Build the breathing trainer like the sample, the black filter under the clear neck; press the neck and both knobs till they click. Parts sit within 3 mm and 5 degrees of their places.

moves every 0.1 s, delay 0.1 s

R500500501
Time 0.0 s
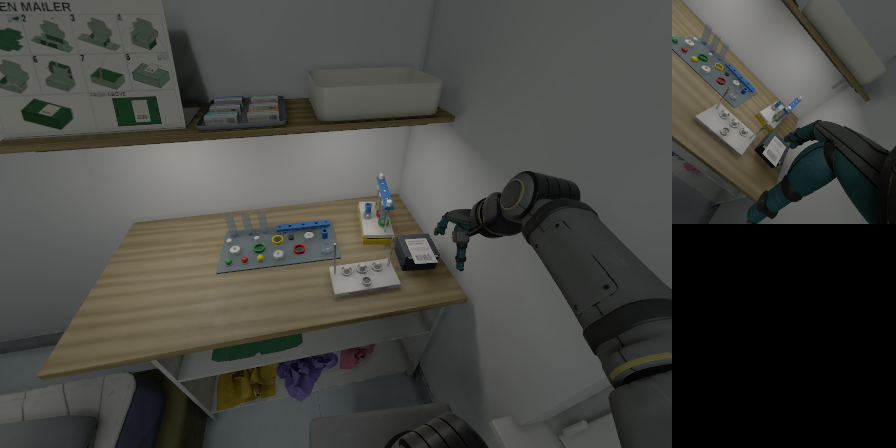C540 R558592344500600500489500599081t513490603i518589604m503590605e552554242

B501503500
B505511500
B509522500
B514533500
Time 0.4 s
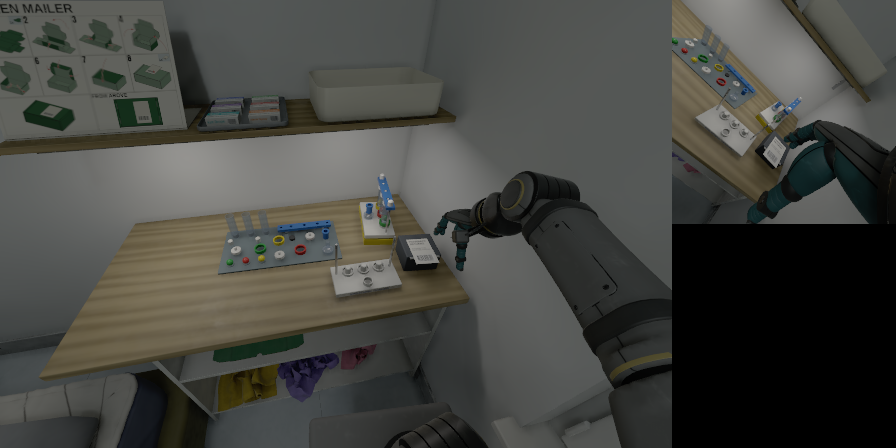C540 R553591343500600500489500599081t513490603i518589604m503590605e547552241

B518543500
B522552500
B525558500
B527562500
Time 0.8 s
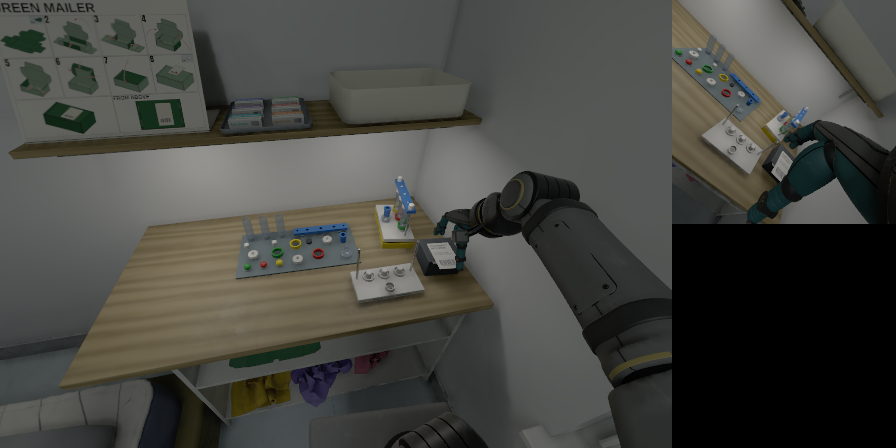C539 R553590339500600500491500600081t513490603i518589604m503590605e547551236

B528564500
B527564500
B526562500
B524558500
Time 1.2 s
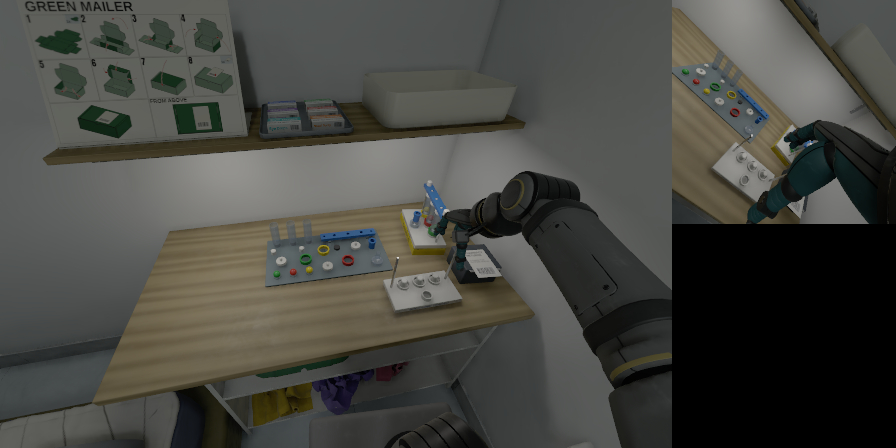C540 R552593346500600500489500599081t513490603i518589604m503590605e545554244

B522551500
B518543500
B514533500
B510522500
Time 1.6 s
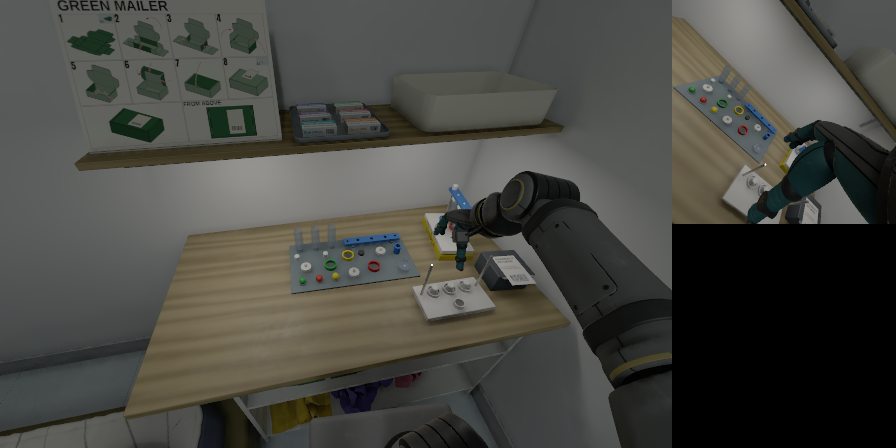C540 R555595347500600500490500599081t513490603i518589604m503590605e550556244

B505511500
hold
hold
hold
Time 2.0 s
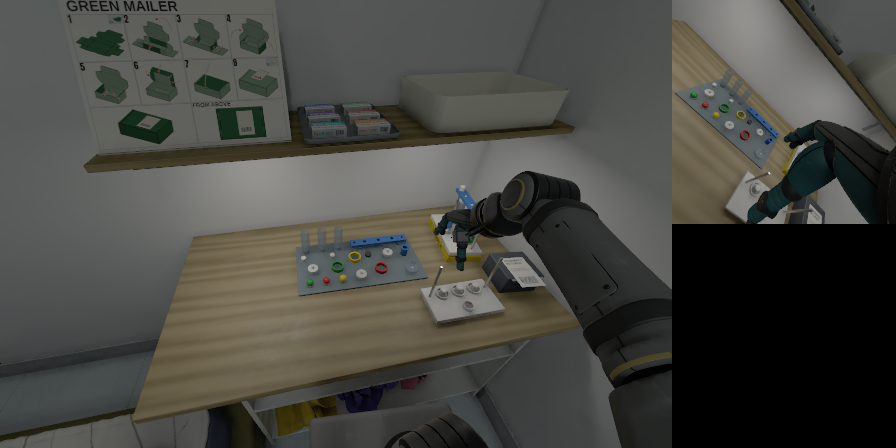C540 R557591349500600500489500599081t513490603i518589604m503590605e551553247

hold
hold
R500500502500501500500
R499501507499503500500
R497502516497508499500
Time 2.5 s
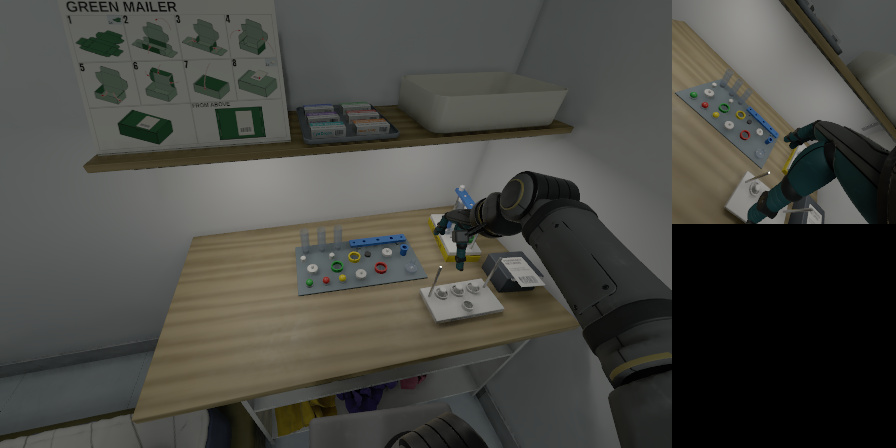C540 R557590347500600500490500600081t513490603i518589604m503590605e550552245

R495504526496513499500e489490527
R491508537495518498500e485488538
R487512546495522498500e481488548
R481518555496525498500e475490557
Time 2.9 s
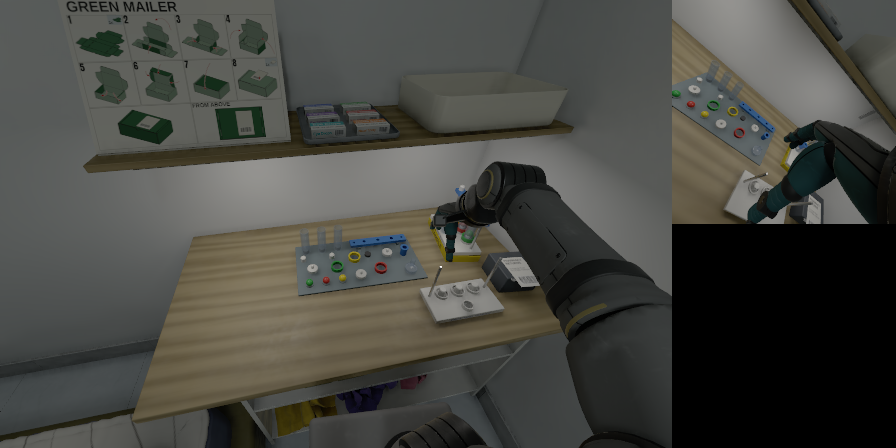C540 R555592355501600496504504600081t513490603i518589604m503590605e547549251

R476524561498526498500
R470532564500526497500
R465539565502525498500
R462545562504523498500
